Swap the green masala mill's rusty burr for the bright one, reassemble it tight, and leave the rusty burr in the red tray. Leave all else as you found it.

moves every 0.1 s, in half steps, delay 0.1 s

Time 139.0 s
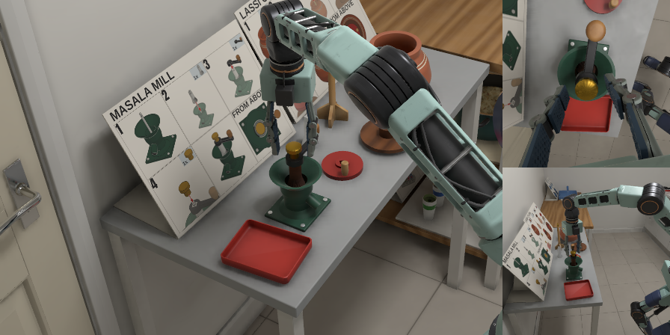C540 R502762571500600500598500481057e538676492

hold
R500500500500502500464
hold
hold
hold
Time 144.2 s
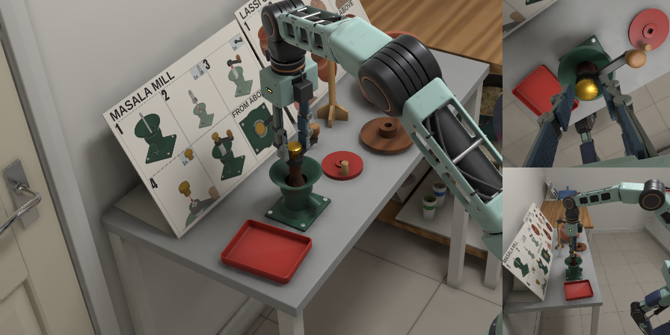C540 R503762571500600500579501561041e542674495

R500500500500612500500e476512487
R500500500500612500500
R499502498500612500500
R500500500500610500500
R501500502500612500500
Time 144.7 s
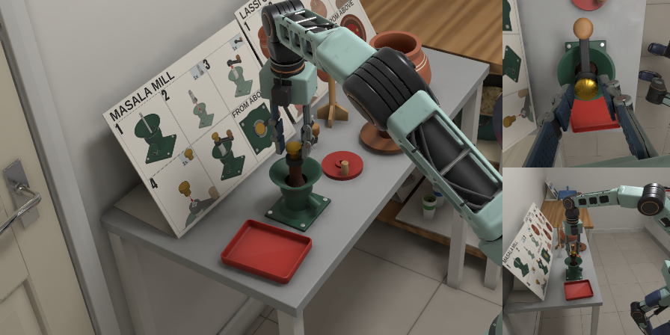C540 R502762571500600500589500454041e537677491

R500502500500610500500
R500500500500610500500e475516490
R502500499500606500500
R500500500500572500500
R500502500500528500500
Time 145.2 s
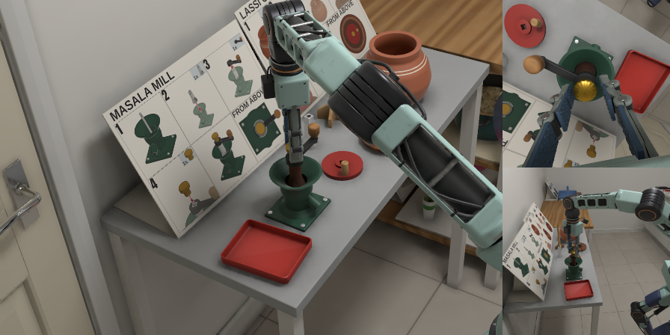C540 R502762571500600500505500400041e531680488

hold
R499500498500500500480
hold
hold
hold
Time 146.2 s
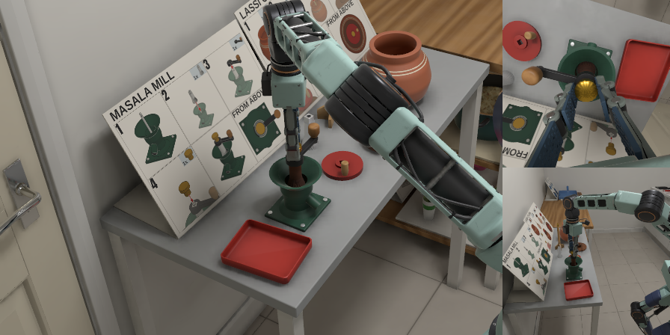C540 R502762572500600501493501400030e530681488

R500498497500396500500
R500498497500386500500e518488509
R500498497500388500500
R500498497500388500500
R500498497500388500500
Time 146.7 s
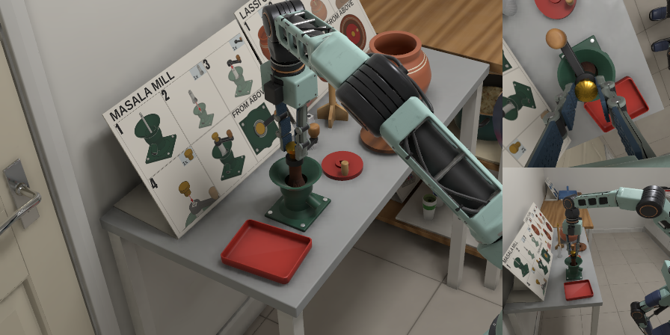C540 R502762572500600501567501426030e535678490

R500498497499388498500
R500496497499388498500
R500496497499388498500
R500496497499388498500e516492510
R500496497499386498500
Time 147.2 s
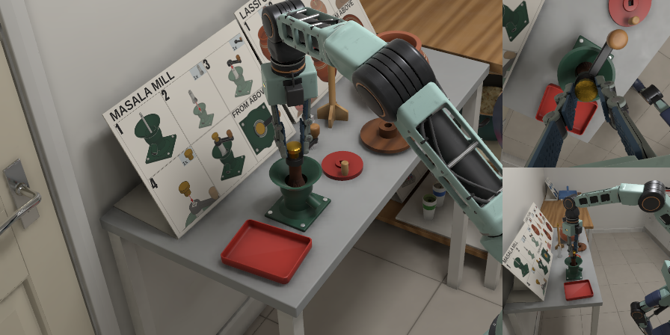C540 R503762571500600500596500529030e541674494

R500496497499388498500
R502496499500386500500
R502494499500388500500
R502494499502386499500
R502494499502386499500
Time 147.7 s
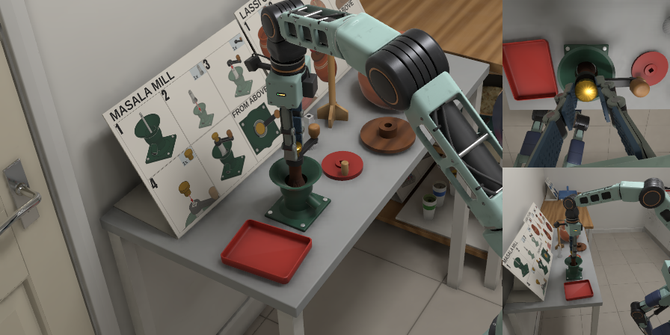C540 R503763571500600500523500597030e546672497

R502494499502386499500e516494507
R502494499500388500500
R502494499500388500500
R502494499500386500500
R502492499500392500500
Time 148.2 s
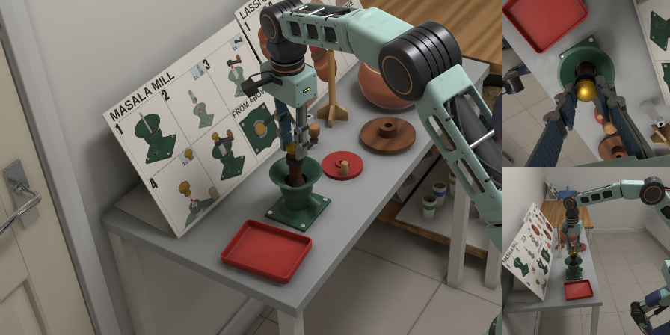C540 R503763571500600500427500568030e551671500

R502492499500426500500
R502492499500468500500
hold
hold
R502498499
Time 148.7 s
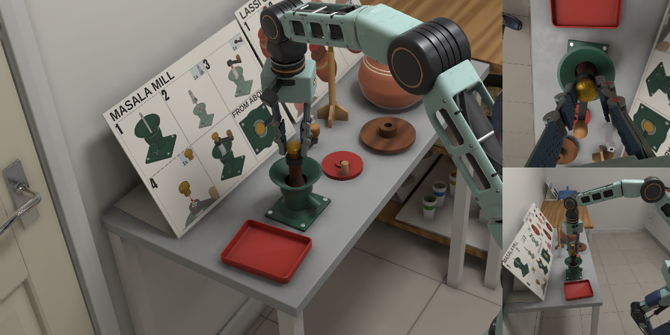C540 R503763571500600500402500521030e554671502

hold
hold
hold
R500500500
hold
hold
hold
R500500500500500500511
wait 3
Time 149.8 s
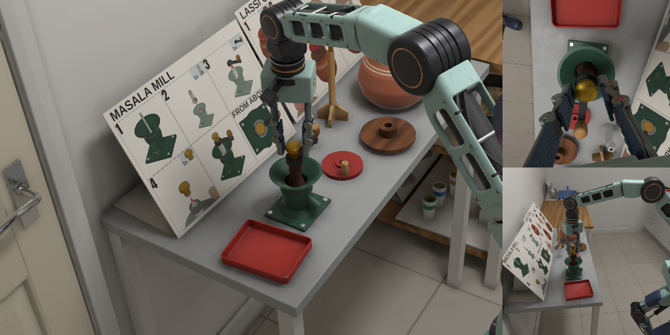C540 R503763571500600500402500521038e554671502

R500500500500504500500
R502496499500542500500
R502494499500584500500
R500496497500606500500
R500500500500612500500
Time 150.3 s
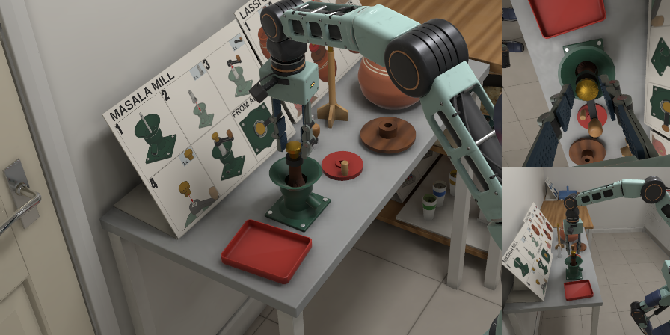C540 R503762571500600500413500550041e553671501

R500500500500610500500
R500500500500612500500
R500500500500608500500
R500502500500610500500e477506485
R499502498500608500500
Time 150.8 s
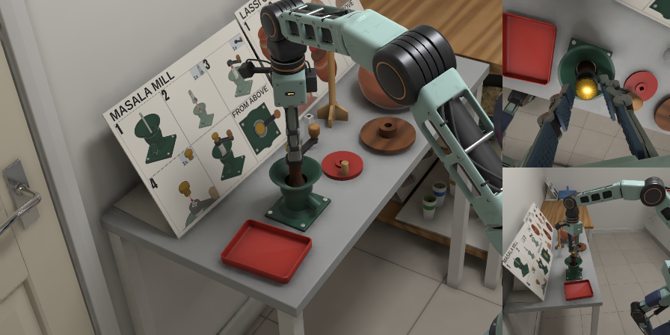C540 R503762571500600500510500599041e548672498

R499500498500610500500
R500500500500612500500
R501500502500610500500
R500502500500608500500
R500502500500612500500e477510485
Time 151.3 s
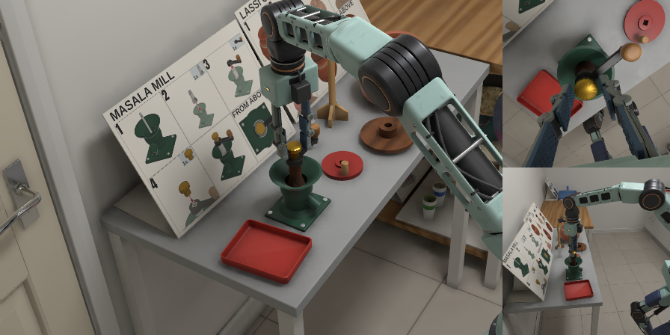C540 R503762571500600500591500541041e543673495

R500500500500610500500
R499500498500610500500
R500500500500608500500
R500500500500612500500
R500502500500610500500
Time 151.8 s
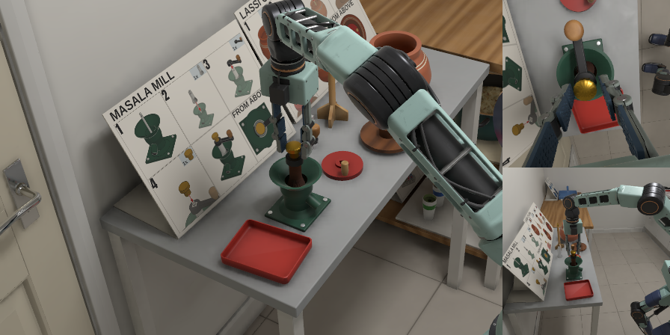C540 R503762571500600500587500451041e537676492

R500502500500612500500e476516487
R500502500500612500500
R499500498500604500500
R500500500500568500500
R500500500500524500500
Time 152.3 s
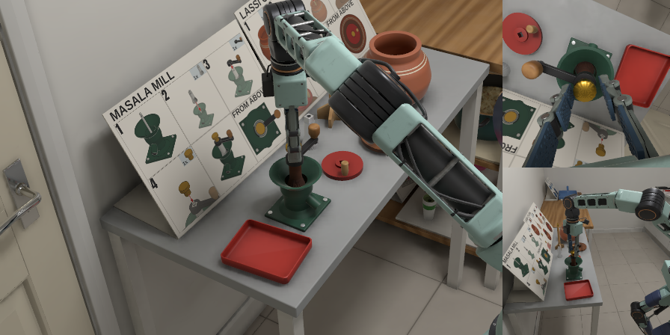C540 R502762571499600500497500400041e532680489

hold
R500500500500500500480
hold
hold
hold
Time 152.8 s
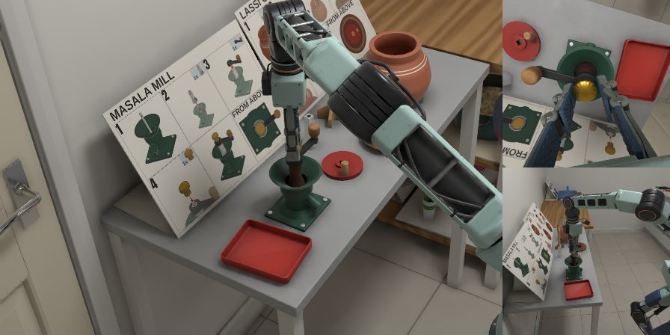C540 R502762572499600500492500400032e531680489

R500500497
hold
R500500497500494500500
R500500497500458500500
R500500497500416500500
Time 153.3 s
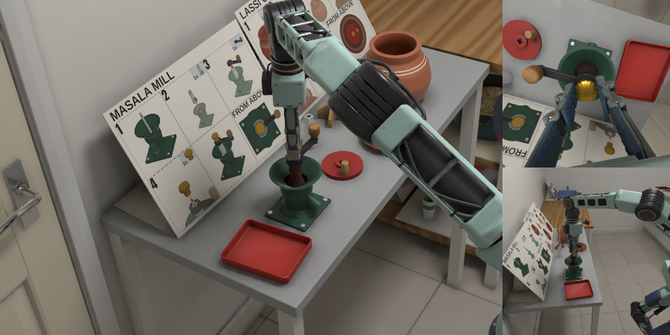C540 R502762572499600500498500400030e532680489

R500500497500394500500
R500500497500386500500e515488505
R500498497500386500500
R500498497500386500500
R500498497500388500500
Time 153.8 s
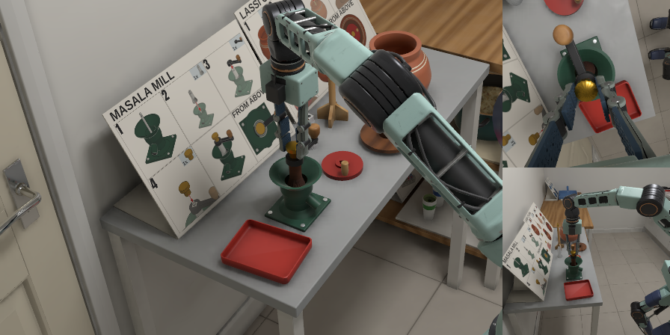C540 R503762572500600500582500443030e536677491

R500498497500388500500
R500498497500386500500
R500498497500386500500
R500496497500386500500
R500496497500386500500
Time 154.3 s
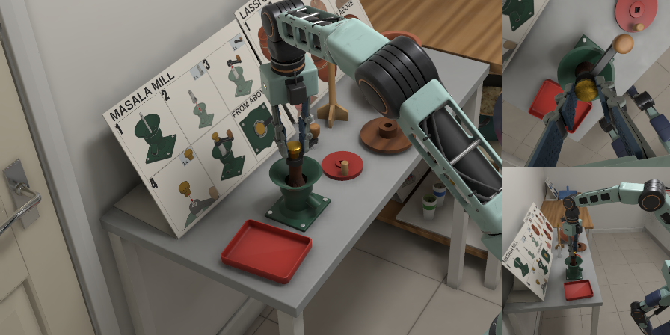C540 R503762571500600500591500541030e542674494

R500496497500388500500e515494508
R500496497500386500500
R500496497500388500500
R500496497502388499500
R500496497502388499500
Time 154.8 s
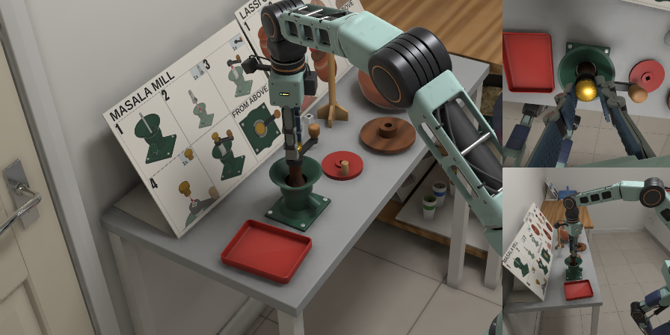C540 R503762571500600500521500598030e547672497

R500494497502388499500
R500494497500386500500
R500494497500388500500
R500494497500388500500
R500494497500394500500
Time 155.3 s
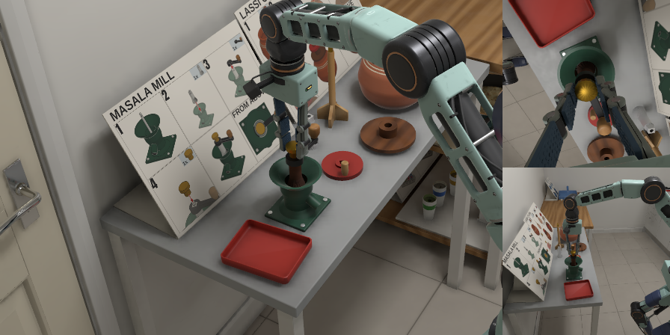C540 R503762571500600500426500567030e552671501

R500494497500428500500
R500494497500472500500
hold
hold
R502498499500500500500
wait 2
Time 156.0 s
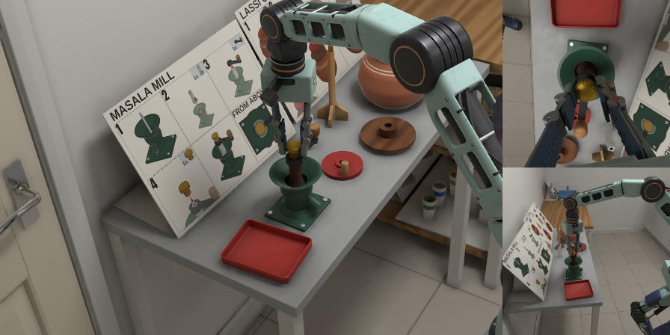C540 R503762571500600500402500522030e555671503

hold
R500500500
hold
hold
hold
R500500500500500500511
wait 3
R500498500500508500500
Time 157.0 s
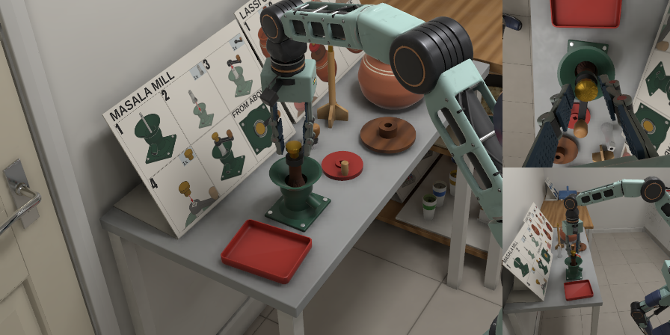C540 R503762571500600500402500522041e555671503

R502496499500544500500
R500496497500586500500
R499498498500608500500
R499498498500610500500
R500500500500610500500
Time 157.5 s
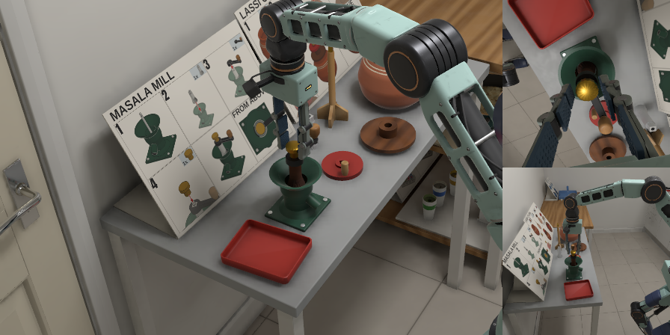C540 R503762571500600500435500576041e553671501

R500500500500610500500
R500502500500610500500
R500502500500610500500
R500502500501612502500e477504485
R500500500501610502500
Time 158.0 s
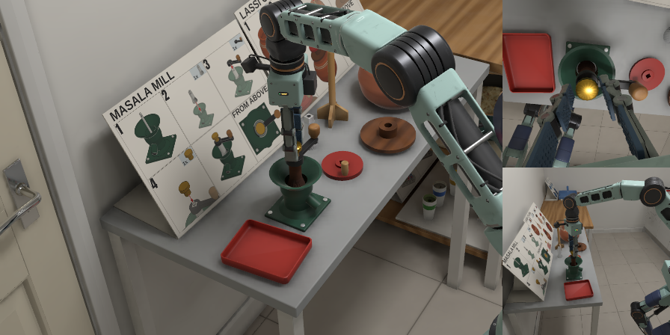C540 R503762571500600500532500595041e548672498

R500500500498610501500
R500500500498612501500
R500502500500612500500
R500502497500612500500
R500500500500608500500e476512487
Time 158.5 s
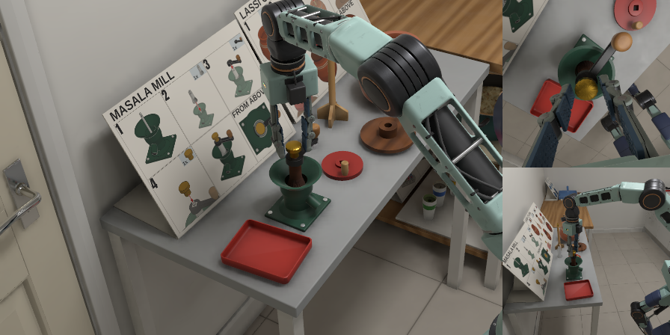C540 R503762571500600500598500520041e543673494

R501500502500610500500
R500500500500612500500
R500502500500610500500
R500502500500610500500
R500500500500610500500
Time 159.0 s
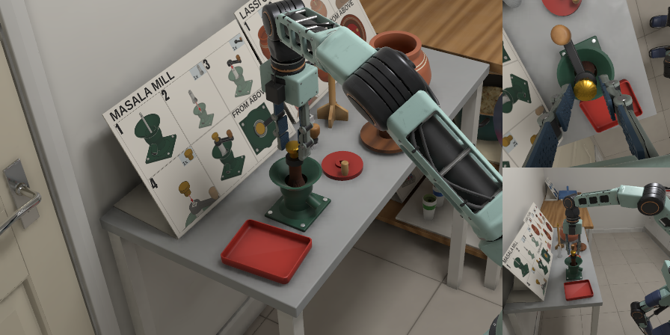C540 R503762571500600500566500425041e537676491

R500500500500610500500
R500500500500602500500e477516491
R500502500500566500500
R500502500500524500500
hold
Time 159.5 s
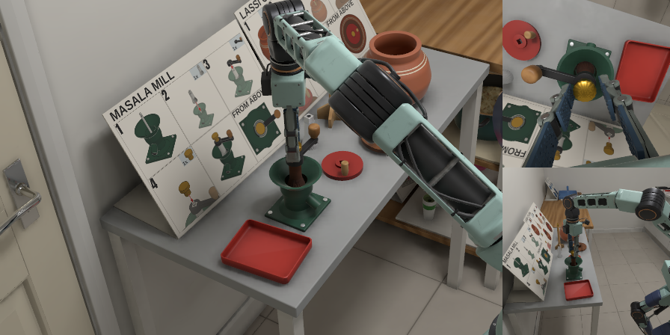C540 R502762571500600500492500400041e532680489

R501500502500498500480
R500500500
R500500500500500500500
hold
hold
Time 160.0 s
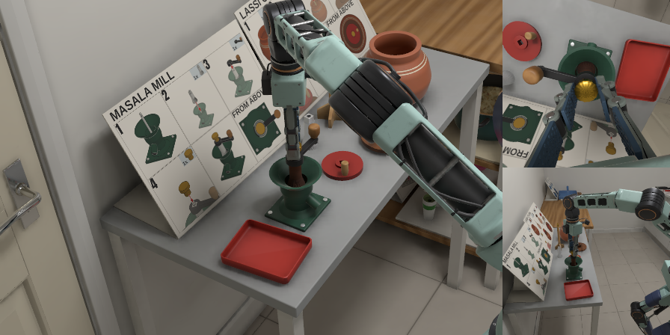C540 R503762572500600501492501400031e532680489

hold
R500498497500492500500
R500498497500454500500
R500498497500412500500
R500498497500392500500
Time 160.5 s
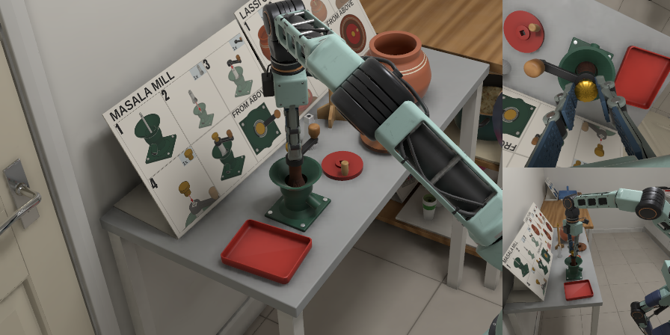C540 R503762572500600500515501401030e533679489

R500498497500388500500
R500498497500388500500
R500498497500388500500e515490508
R500496497500388500500
R500496497500388500500
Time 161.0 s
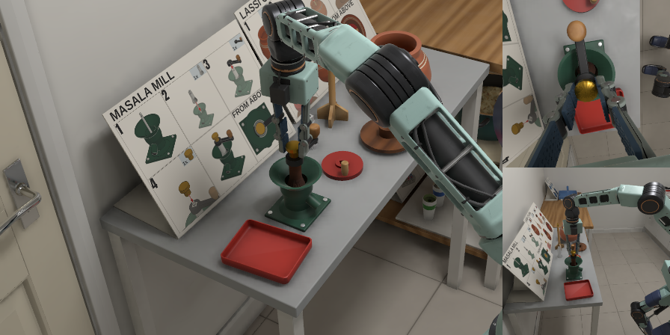C540 R503762572500600500593500462030e538676492

R500496497500388500500
R500496497500386500500
R500496497500388500500
R500496497500386500500
R500494497502388499500
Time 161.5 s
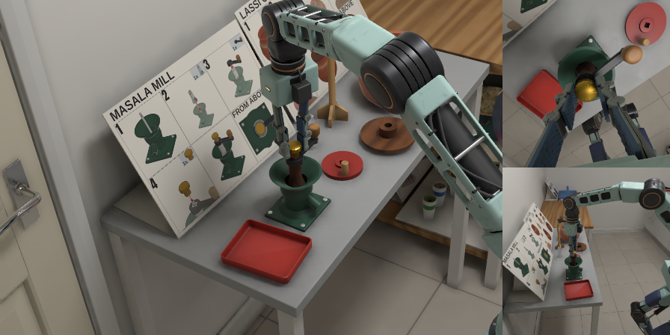C540 R503762571499600500579501561030e544673495

R499494498502388499500
R499494498502390499500
R499494498502388499500e514496507
R499494498502388499500
R499494498502390499500
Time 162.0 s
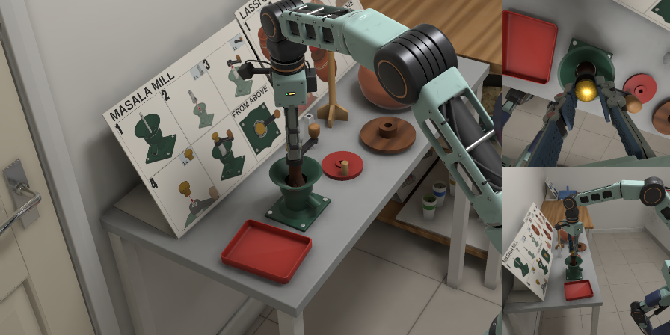C540 R503762571500600500487500599030e549672499

R500494500500388500500
R500492500500386500500
R500492500500388500500
R500492500500398500500
R500492500500436500500
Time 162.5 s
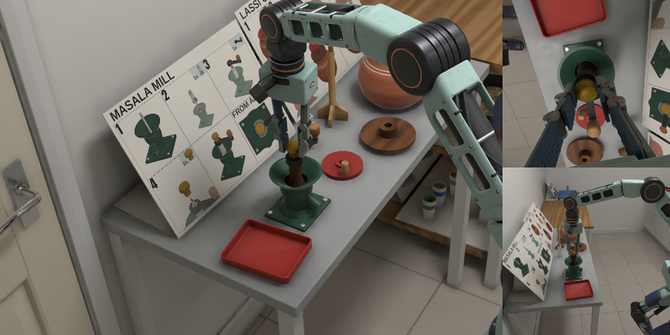C540 R503762571500600500408500539030e554671502

R500492500500476500500
hold
hold
R502498499500500500500
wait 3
R500500500
hold
hold
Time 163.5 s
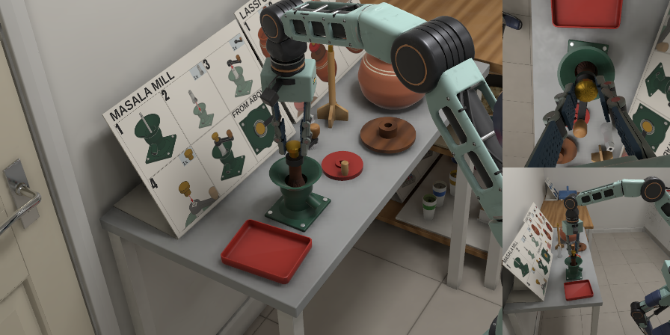C540 R503762571500600500402500520030e556671503

hold
R500500500500500500511
hold
hold
R502500499
hold
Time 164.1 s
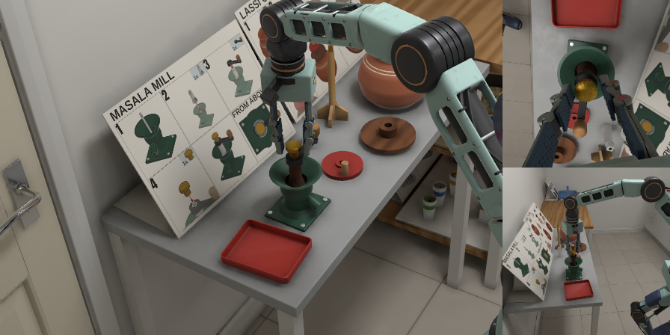C540 R503762571500600500402500520041e556671503

R500498500500530500500
R498496501500574500500
R497496500500602500500
R499498498500612500500
R499500498500612500500
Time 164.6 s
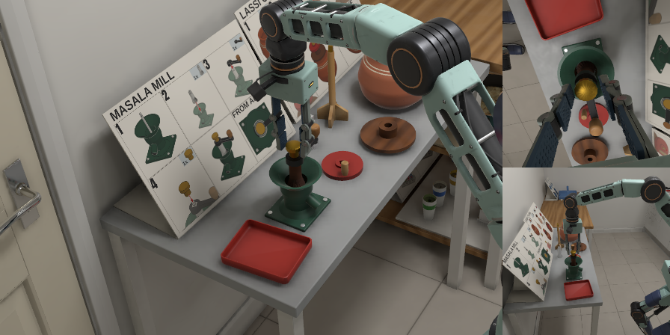C540 R503761571500600500421500562041e554671502

R500500500500610500500
R500500500500612500500
R500502500500612500500
R500502500501610502500
R500502500501612502500e477504483
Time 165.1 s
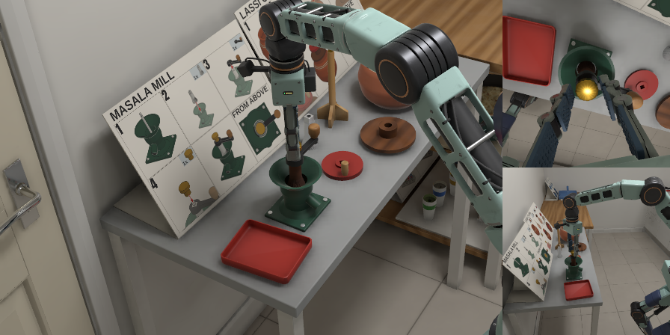C540 R502761571500600500513500599041e549672499

R502500499498610501500
R499500498498610501500
R500500500500610500500
R502502499500610500500
R500502500500610500500
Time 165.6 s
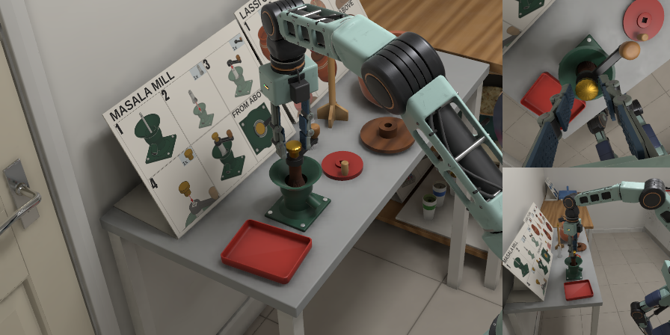C540 R502761571500600500593500538041e544673495

R500502500500610500500
R500500500500610500500
R500500500500610500500e476512487
R500502500500610500500
R500502500500610500500
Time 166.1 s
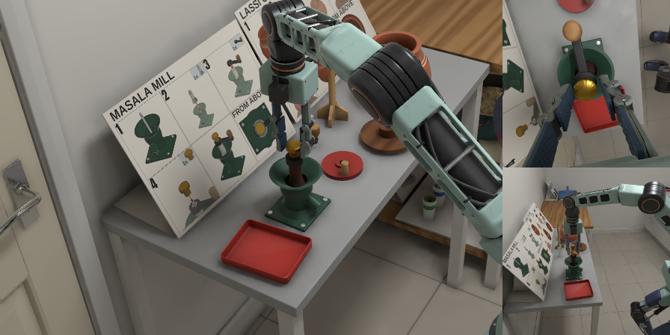C540 R503761571500600500579500439041e538676492

R502500499500610500500
R500500500500610500500
R500502500500582500500
R500502500500534500500
hold
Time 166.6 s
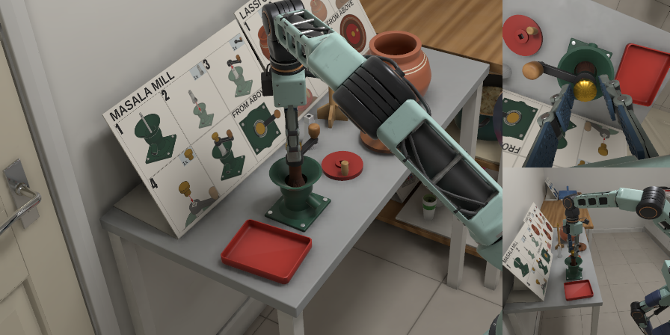C540 R502762571500600500501500400041e533679489

R500500500500500500480
hold
hold
hold
hold
